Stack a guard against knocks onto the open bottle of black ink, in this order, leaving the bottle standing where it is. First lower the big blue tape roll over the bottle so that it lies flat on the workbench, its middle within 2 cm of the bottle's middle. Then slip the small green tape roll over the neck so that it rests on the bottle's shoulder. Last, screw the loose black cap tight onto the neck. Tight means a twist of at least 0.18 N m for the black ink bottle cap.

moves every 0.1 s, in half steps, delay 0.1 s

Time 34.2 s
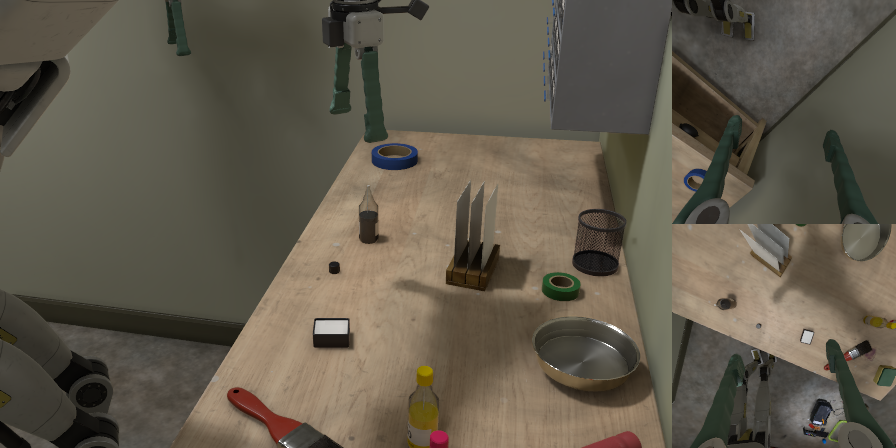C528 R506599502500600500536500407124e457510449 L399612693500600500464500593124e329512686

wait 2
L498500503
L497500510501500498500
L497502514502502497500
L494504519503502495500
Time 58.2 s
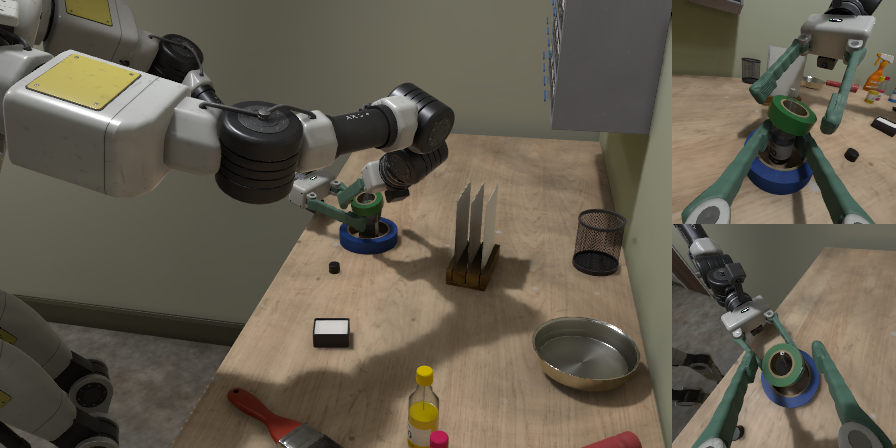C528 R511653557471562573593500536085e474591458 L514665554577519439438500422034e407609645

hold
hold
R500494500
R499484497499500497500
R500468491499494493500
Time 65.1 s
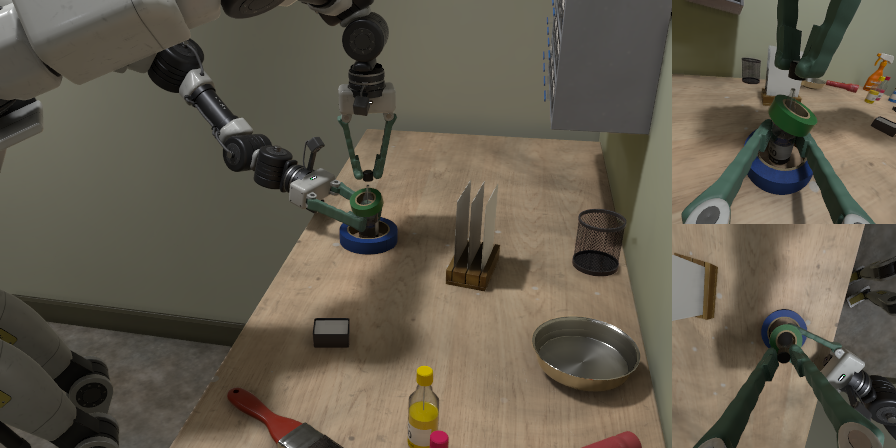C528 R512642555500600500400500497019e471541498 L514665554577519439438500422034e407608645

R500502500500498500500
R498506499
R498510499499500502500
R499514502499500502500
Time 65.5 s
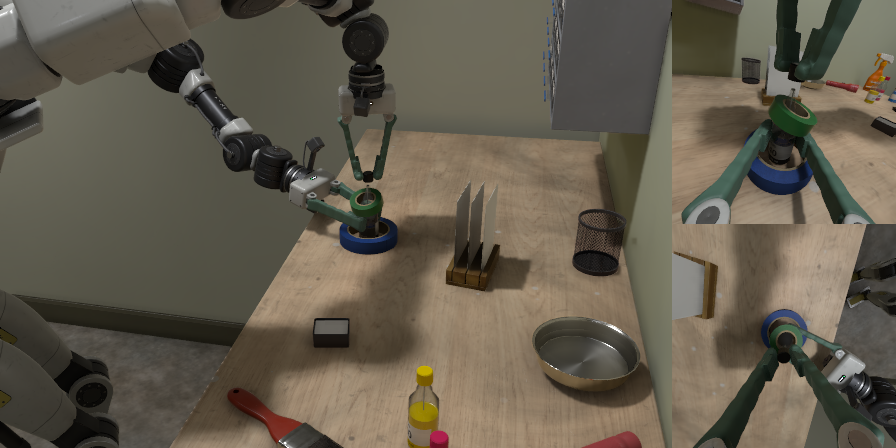C528 R512643555500600500400500496019e471541499 L514665554577519439438500422034e407608645

R499518502
R499518502
R500516500
R500512500
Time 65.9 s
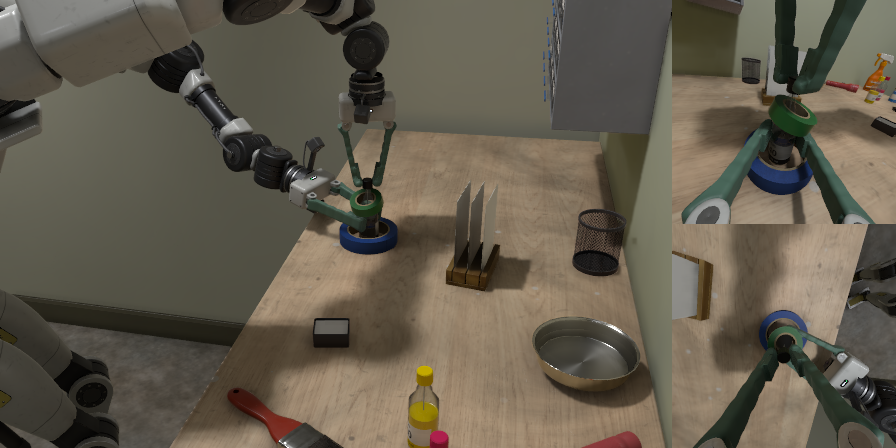C528 R512647555500600500400500496019e471544499 L514665554577519439438500422034e407608645

R500508500
R500506500500502500500
R500508500500518500500
R500508500500540500500
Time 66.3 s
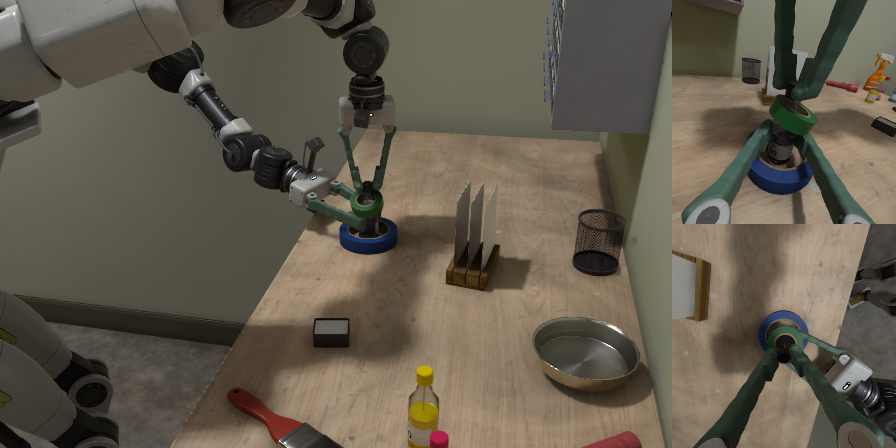C528 R512648555500600500400500498019e471545499 L514665554577519439438500422034e407608645

R500508500500566500500
R501508498500588500500
R501508498500598500500
R501508498498602499500
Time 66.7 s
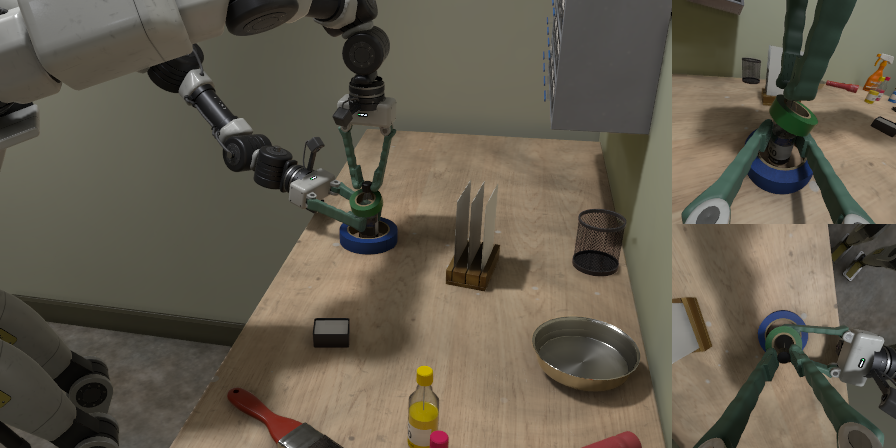C528 R512648555499600500414499551019e473549498 L514665554577519439438500422034e407608645

R501508498498604499500
R501508498498604499500
R502506497500602500500
R499506497500602500500e505518496
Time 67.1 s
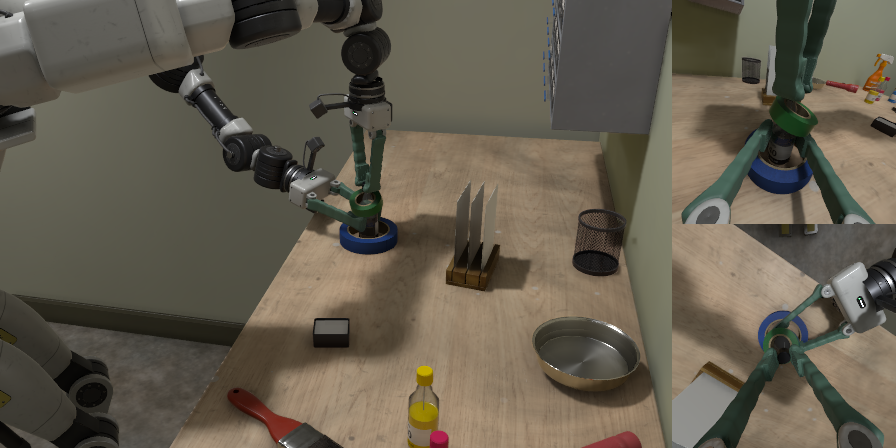C528 R512648555500600500474500597019e474554497 L514665554577519439438500422034e407608645

R499506497498602499500
R501506498497600501500
R501506498499598502500
R499506497500596500500e502508501
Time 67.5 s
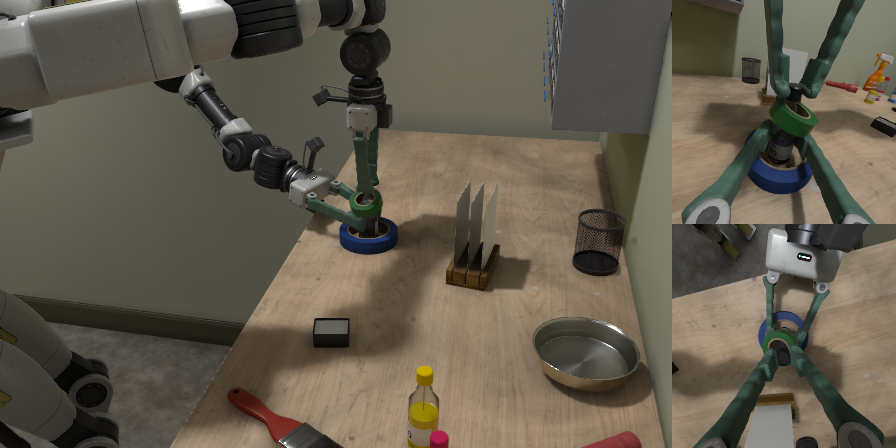C528 R512648555500600500548500588019e474558497 L514665554577519439438500422034e407608645

R499506497498596499500
R499506497499594502500
R498506499499594502500
R500506500500594500500
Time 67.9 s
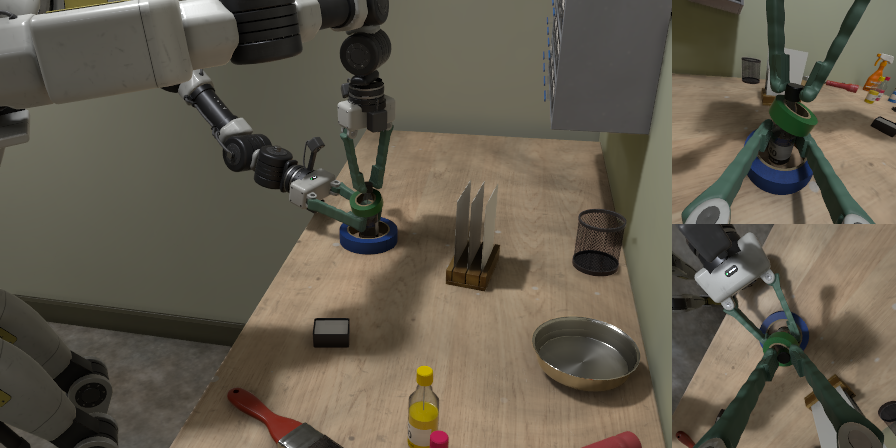C528 R512648555500600500594500534019e474559497 L514665554577519439438500422034e407608644

R500506500500594500500
R498506499499594502500
R500506500499594502500
R500506500500594500500
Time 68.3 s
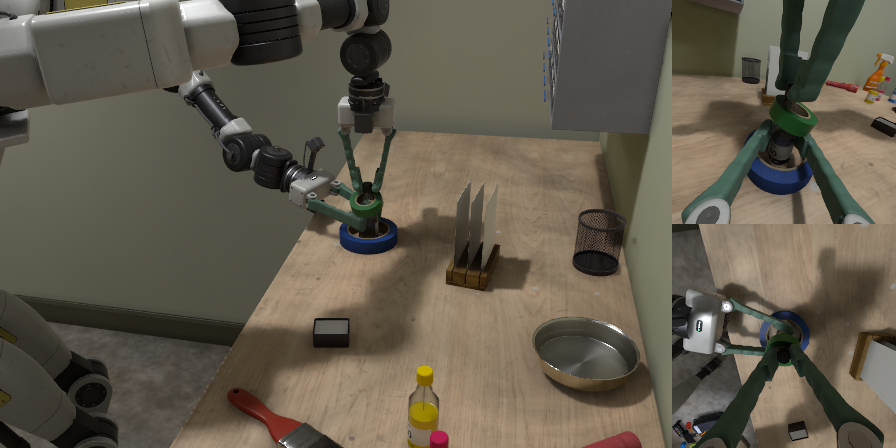C528 R512648555500600500593500464019e474559497 L514665554577519439438500422034e407608644

R500506500498594499500
R500504500498594499500
R500504500500594500500
R501504498500594500500
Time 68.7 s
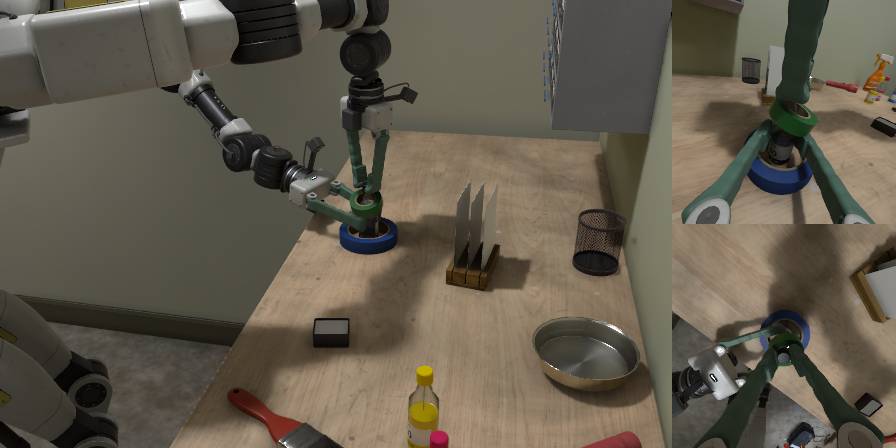C528 R512649555500600500547500412019e474559497 L514665554577519439438500422034e407608644

R501504498500588500500e502488501
R501504498498578499500e500480504
R501504498498562499500
R503504499500540500500
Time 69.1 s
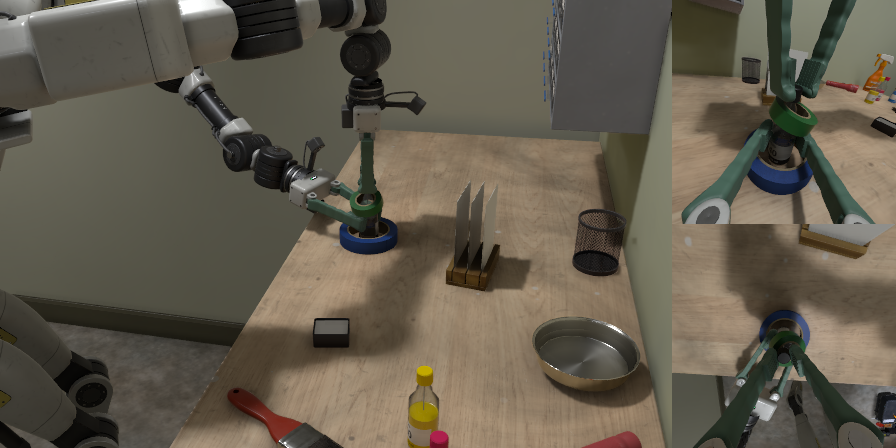C528 R512649555500600500487500401019e474557497 L514665554577519439438500422034e407609645

R503504499499518502500
hold
hold
R501504498500500500513
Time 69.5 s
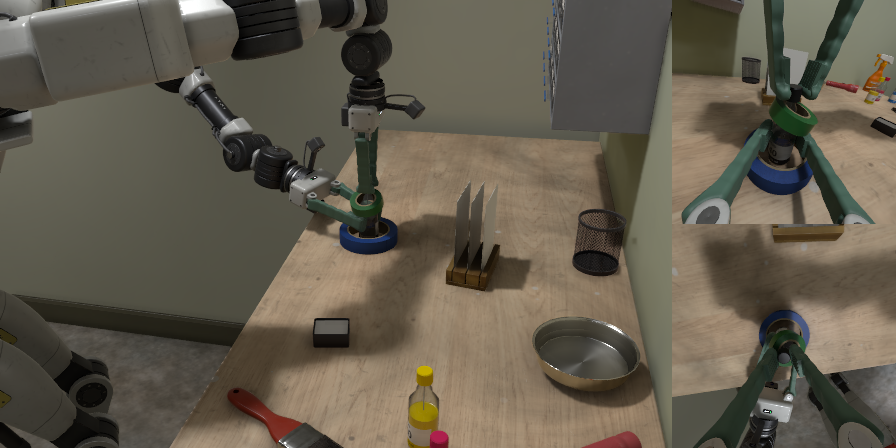C528 R512649555499600500474500403019e474557497 L514665554577519439438499422034e407609645

hold
R501502498
hold
R499496502
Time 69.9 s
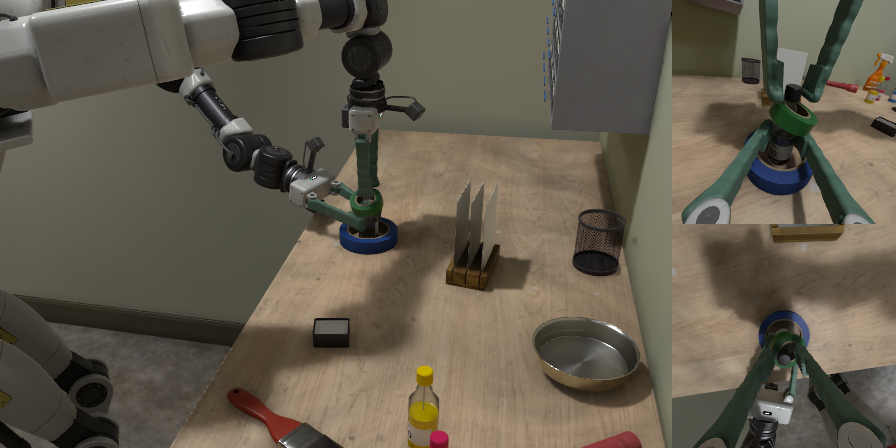C528 R512649555499600500474500403032e474557497 L514665554577519439438500422034e407608645

hold
R500498500500494500500
R500500500500478500500e498486503
R500500500500458500500e495470504
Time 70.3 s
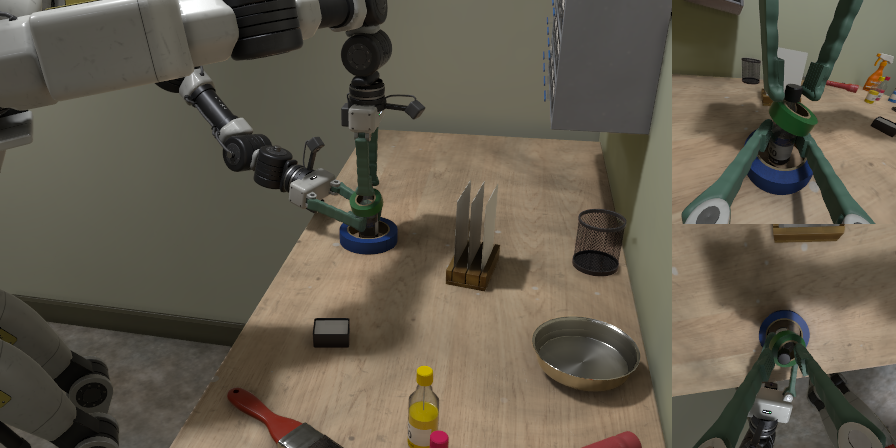C528 R512649555499600500478500402032e474556497 L514665554577519439438500422034e407608645

R500498500500436500500
R498500499500418500500e495472504
R500500500500406500500
R501500498500402500500
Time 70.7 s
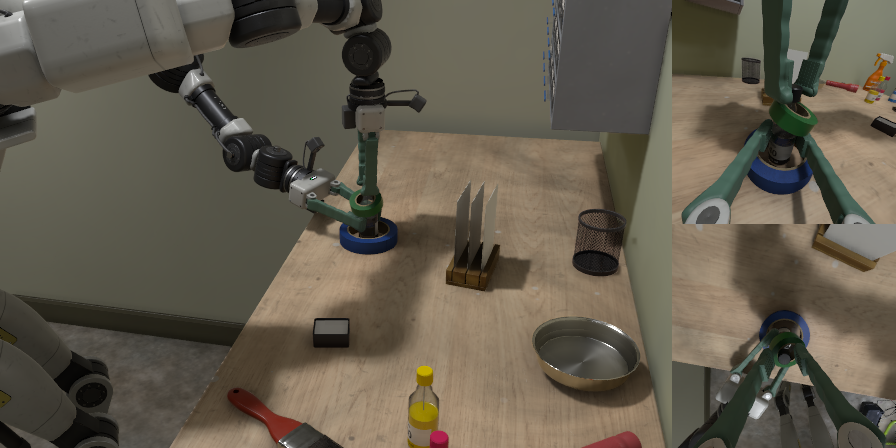C528 R512649555500600500531500405032e472550499 L514665554577519439438500422034e407608645

R501500498502402501500
R500500500502404501500
R500500500500412500500
R500500500500420500483
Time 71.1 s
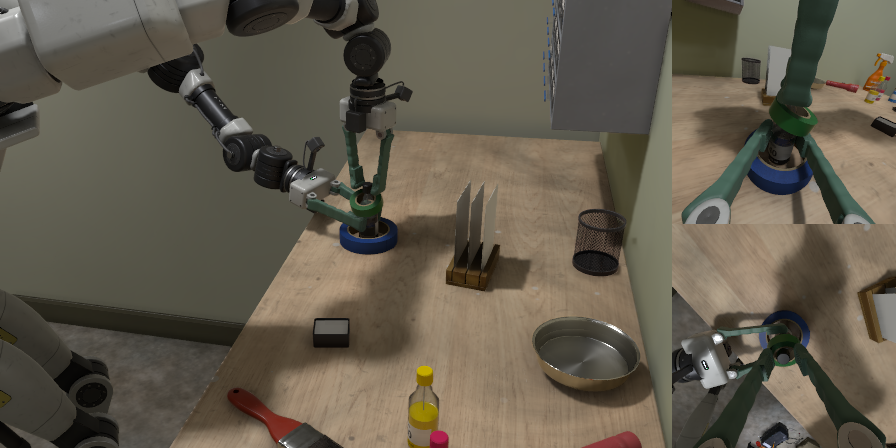C528 R512649555499600500587501450032e472546499 L514665554577519439438500422034e407608645

R500500500500436500500
R500500500500454500500
R500500500500474500500
R500500500500494500500
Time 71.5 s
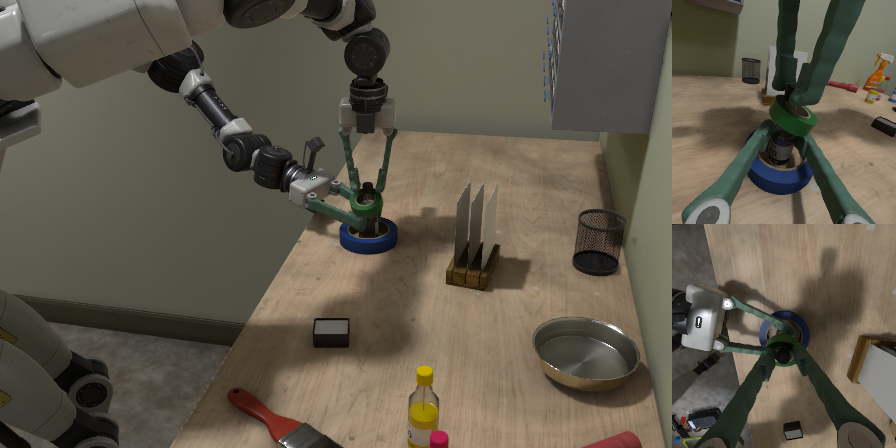C528 R512649555499600499600501492019e471544500 L514665554577519439438500422034e407608645

R500500500500518500500
R500502500500540500500
R500502500500566500500e505512496
R500500500501586498500
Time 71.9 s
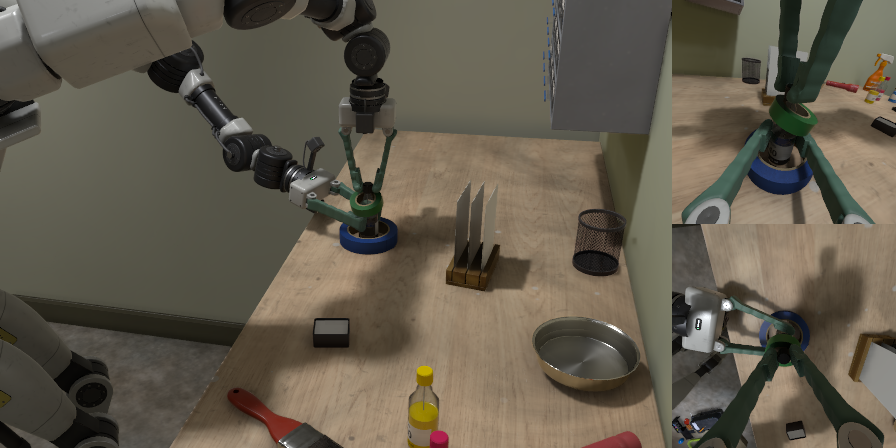C528 R512649555499600500596501472018e471546499 L514665554577519439438500422034e407608645

R500502500498596499500
R500502500498600499500
R502502501498602499500e502522497
R501502498500600500500
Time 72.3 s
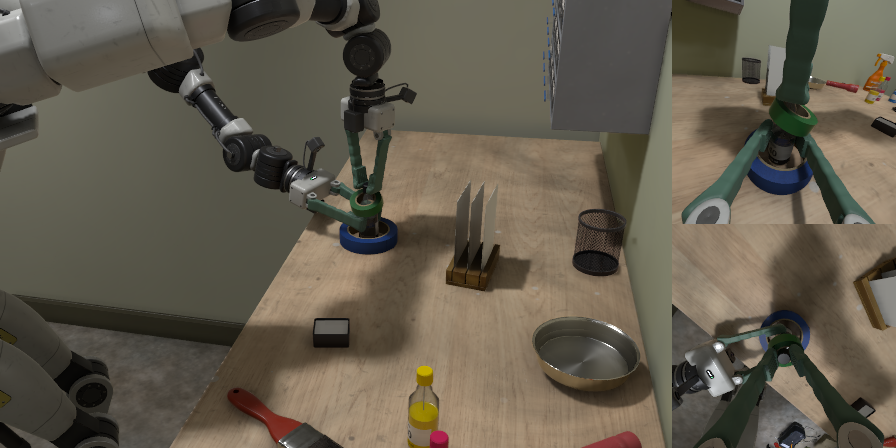C528 R512649555499600500552500415018e473551498 L514665554577519439438500422034e407609645

R501502498500590500500e502504497
R501502498498574499500
R499502502498556499500
R499502502500540500500
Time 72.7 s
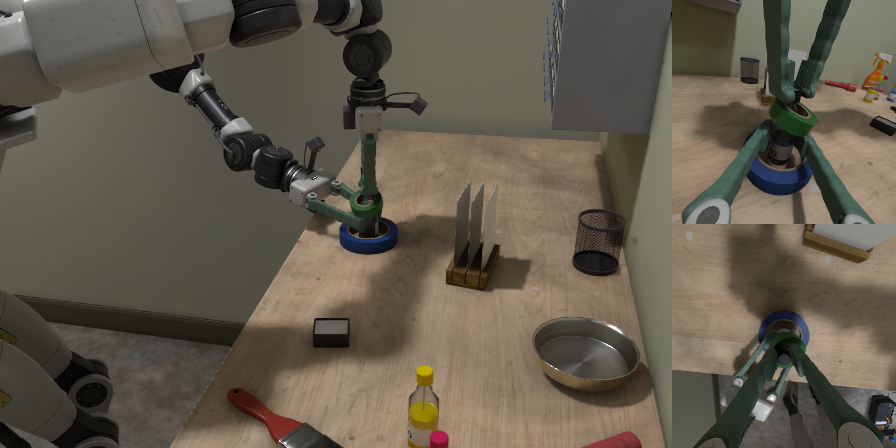C528 R512649555499600500493500400019e473553498 L513665554576519438437500422034e407608645

R500502500500522500500
hold
R500502500
hold
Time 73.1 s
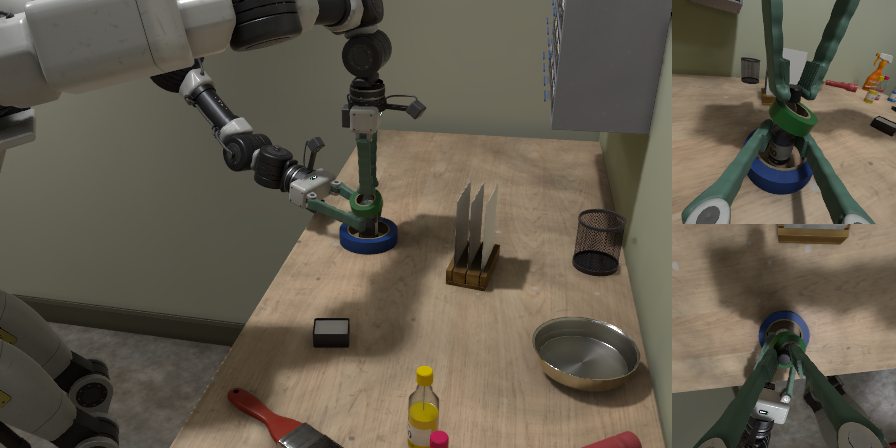C528 R512649555499600500479500402019e473553498 L513665554577519439437500422034e407608645

R500502500500500500513
hold
R500500500
hold
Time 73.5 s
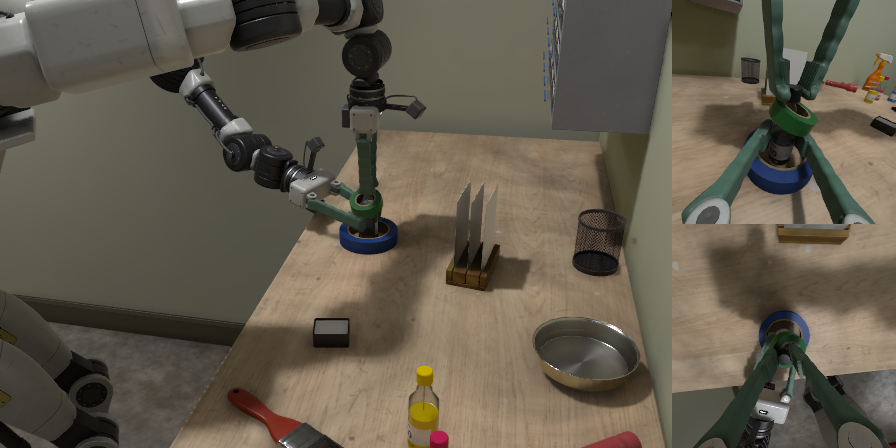C528 R512649555500600500479500402022e473554498 L514665554577519439438500422034e407608645

hold
hold
hold
hold
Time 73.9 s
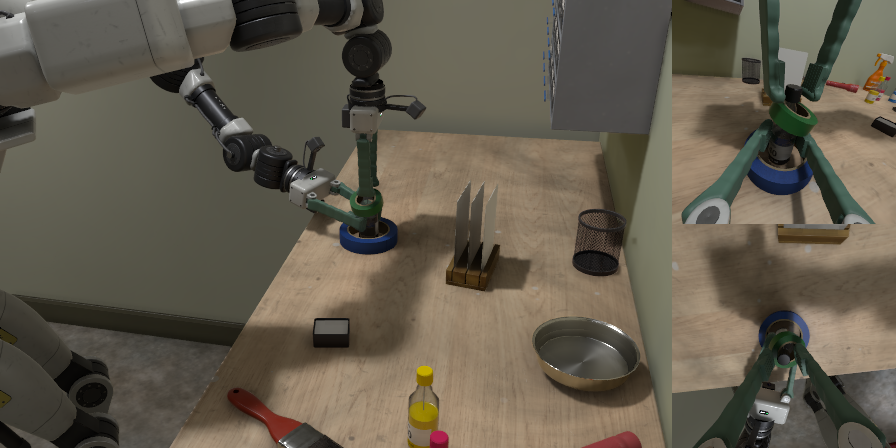C528 R512649555499600500479500402032e473553498 L514665554577519439438500422034e407608645

R500498500500498500500
R500498500500484500500
R500498500500466500500e496484503
R500500500500446500500
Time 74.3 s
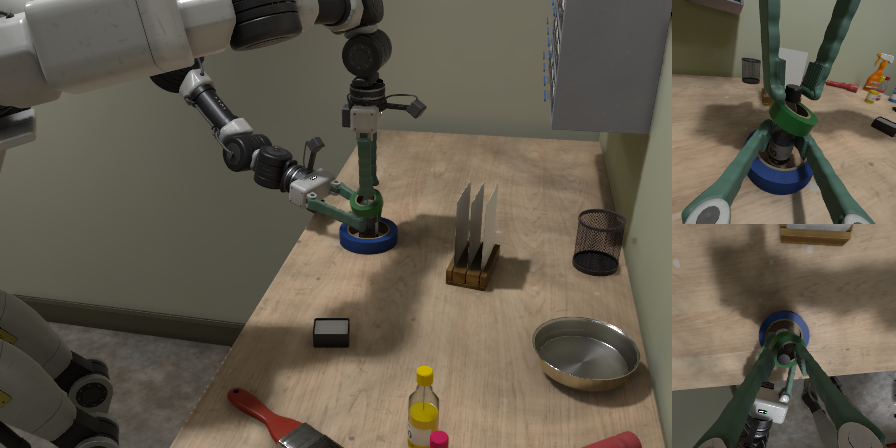C528 R512649555499600500488500401032e473552498 L514665554577519439438500422034e407608645

R500500500500430500500
R498502499500424500500
R500498500500426500481e494478503
R500498500500440500500
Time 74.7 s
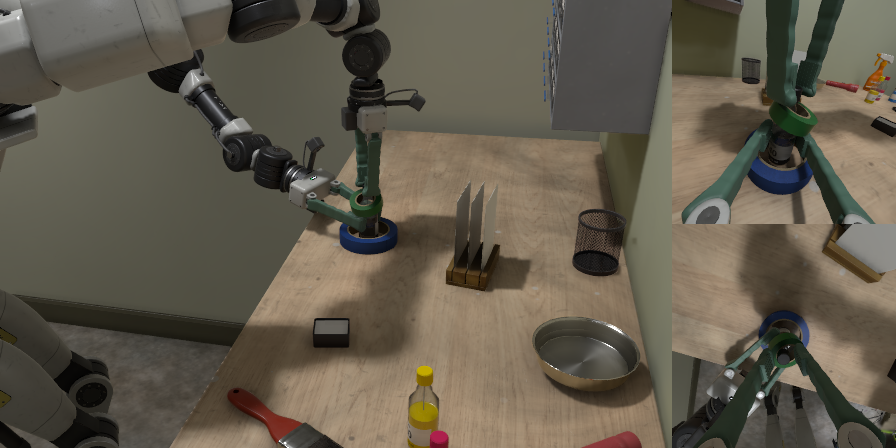C528 R512649555500600500539500408032e472548499 L514665554577519439438500422034e407608645

R500500500500458500500
R500500500502478501500
R500500500500496500500
R500502500500516500500
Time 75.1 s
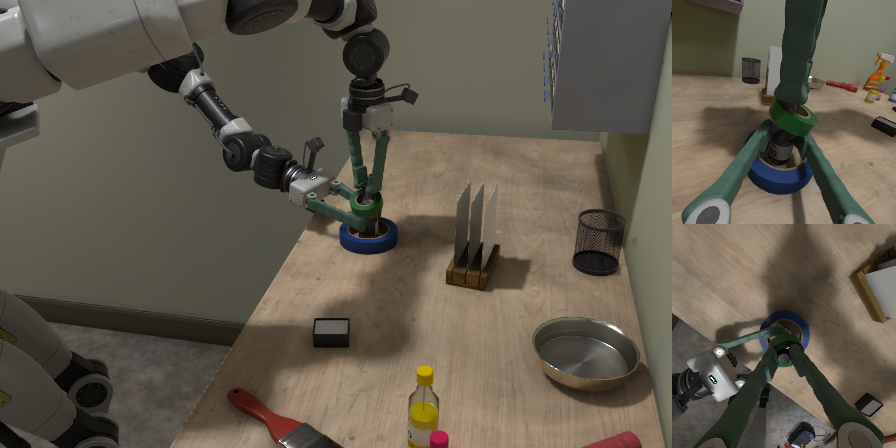C528 R512649555499600500562500422018e472547499 L514665554577519439438500422034e407608645

R500502500500534500500
R500502500500554500500
R500502500500570500500
R500502500500572500500e504514497
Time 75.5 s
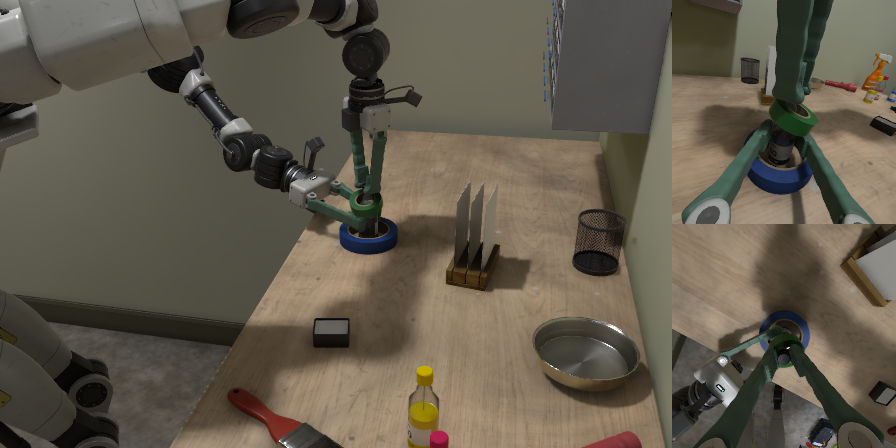C528 R512649555500600500536500407019e473550498 L513665554576519438437500422034e407608645

R500504500500564500500
R500504500500550500500
R500504500500534500500
R501504498500518500500
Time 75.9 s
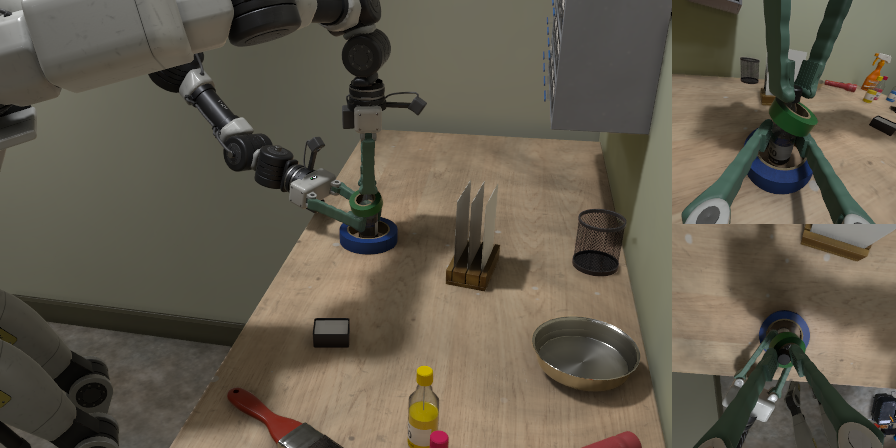C528 R512649555500600500495500400019e473552498 L513665554576519438437500422034e407608645

R500502500500508500500
hold
hold
R500502500500500500526
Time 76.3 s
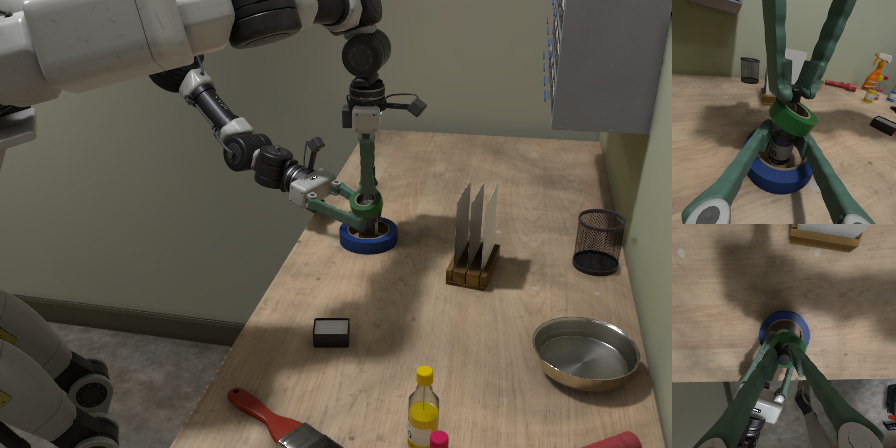C528 R512649555500600500490500401019e473552498 L513665554576519438437500422034e407608645

hold
hold
R500502500
hold
